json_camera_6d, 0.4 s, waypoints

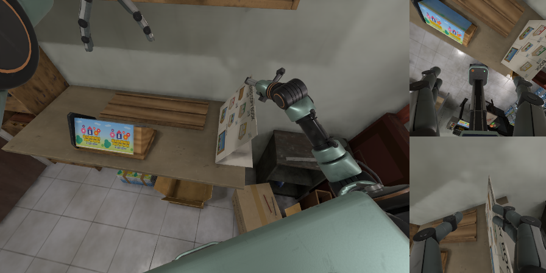R 209 -212 705, -18 -37 91, 86 39 33, 53, tips 0 -36 145, 12 34 146, -12 35 146. L -215 -247 421, 0 61 79, 95 -24 19, 126, tips 0 75 145, 12 -74 147, -12 -74 147. Base. Camera 771, 0 -61 -79
{"right": {"position": [0.209, -0.212, 0.705], "rotation": [0.480, -0.841, -0.252, 0.860, 0.393, 0.326], "gripper": 0.053, "thumb": [0.000, -0.036, 0.145], "index": [0.012, 0.034, 0.146], "middle": [-0.012, 0.035, 0.146]}, "left": {"position": [-0.215, -0.247, 0.421], "rotation": [-0.310, -0.751, 0.583, 0.951, -0.244, 0.190], "gripper": 0.126, "thumb": [0.000, 0.075, 0.145], "index": [0.012, -0.074, 0.147], "middle": [-0.012, -0.074, 0.147]}, "base": [0.000, 0.000, 0.000]}

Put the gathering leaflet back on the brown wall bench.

{"right": {"position": [0.208, -0.212, 0.704], "rotation": [0.479, -0.841, -0.253, 0.860, 0.392, 0.325], "gripper": 0.053, "thumb": [0.000, -0.036, 0.145], "index": [0.012, 0.033, 0.146], "middle": [-0.012, 0.035, 0.146]}, "left": {"position": [-0.216, -0.246, 0.420], "rotation": [-0.309, -0.752, 0.583, 0.951, -0.244, 0.190], "gripper": 0.126, "thumb": [0.000, 0.075, 0.145], "index": [0.012, -0.074, 0.147], "middle": [-0.012, -0.074, 0.147]}, "base": [-0.006, -0.020, 0.003]}
